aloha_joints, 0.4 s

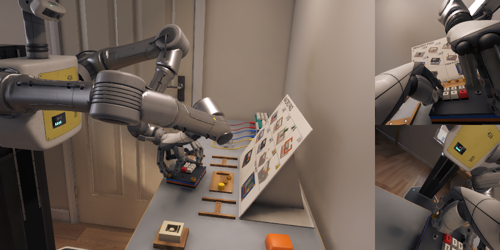R joints 91 38 -99 80 -45 85 57, 511 -56 43, 0 -1 -100, -99 17 0, 5, tips 17 40 133, 26 64 135, 7 58 134, -11 44 63. L joints 111 22 -127 128 -163 94 -7, 573 44 38, 58 -30 -75, -81 -21 -54, 0, tips 19 -50 131, 26 -63 136, 7 -62 135, -11 -44 71. Torso joints 651. Base. Camera 708 -917 481, -16 94 -30, 98 18 2
[1.936, 0.384, -2.224, 2.235, -2.849, 1.634, -0.124, 0.00, 0.019, -0.050, 0.131, 0.026, -0.063, 0.136, 0.007, -0.062, 0.135, -0.011, -0.044, 0.071, 1.581, 0.659, -1.736, 1.389, -0.785, 1.484, 0.999, 0.05, 0.017, 0.040, 0.133, 0.026, 0.064, 0.135, 0.007, 0.058, 0.134, -0.011, 0.044, 0.063, 0.651, 0.000, 0.000, 0.000]

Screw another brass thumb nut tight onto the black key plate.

[1.913, 0.377, -2.235, 2.208, -2.854, 1.609, -0.127, 0.37, 0.011, -0.005, 0.136, 0.026, -0.062, 0.135, 0.007, -0.059, 0.134, -0.011, -0.043, 0.071, 1.551, 0.739, -1.725, 1.453, -0.733, 1.331, 1.212, 0.00, 0.019, 0.066, 0.122, 0.023, 0.050, 0.129, 0.006, 0.048, 0.129, -0.011, 0.045, 0.060, 0.649, 0.000, 0.000, 0.000]
